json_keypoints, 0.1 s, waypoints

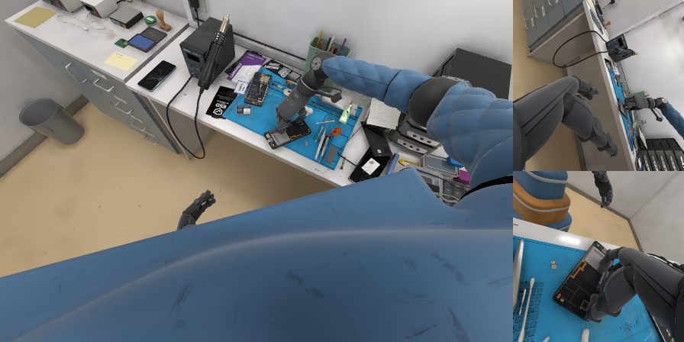R 505 -248 761, 2 -10 -100, -22 97 -10, 28, tips 18 15 108, 27 76 108, 6 44 75, -13 40 67. L 266 69 787, 24 -97 8, -91 -19 37, 96, tips 17 13 122, 29 -106 124, 6 -107 125, -18 -107 121. Head -15 66. Camera 104 -16 1370, 39 -10 -92, -26 -97 0
{"right": {"points": [502.3, -236.1, 880.5, 510.0, -271.2, 763.5, 499.2, -224.4, 758.7], "thumb": [17.6, 15.0, 107.8], "index": [26.6, 75.8, 108.1], "middle": [5.6, 43.8, 74.7], "ring": [-13.1, 40.2, 66.6]}, "left": {"points": [237.7, 185.2, 777.9, 213.2, 57.8, 808.8, 318.7, 80.0, 765.8], "thumb": [16.8, 12.6, 122.0], "index": [29.1, -105.9, 123.5], "middle": [5.6, -106.9, 124.6], "ring": [-18.0, -107.0, 121.0]}, "head": [-0.262, 1.154]}

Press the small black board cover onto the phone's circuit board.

{"right": {"points": [500.9, -232.3, 880.0, 508.8, -268.3, 763.3, 498.2, -221.3, 758.1], "thumb": [17.6, 14.7, 107.6], "index": [26.8, 77.9, 109.1], "middle": [5.6, 43.8, 74.8], "ring": [-13.1, 40.2, 66.7]}, "left": {"points": [238.1, 185.6, 778.0, 213.7, 58.3, 808.8, 319.1, 80.5, 765.9]}, "head": [-0.278, 1.153]}
